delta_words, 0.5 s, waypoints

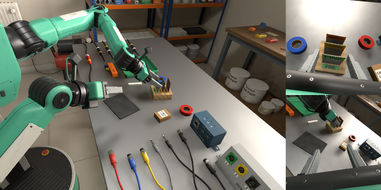R -81 372 475, 54 46 70, 82 -48 -31, 62. L 107 494 732, 78 62 12, 15 0 -99, 65. Camera 580, 4 62 78, 100 -7 0

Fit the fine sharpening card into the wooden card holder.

R right 0 L left 6 up 11 near 1 tipaway 0 open 8
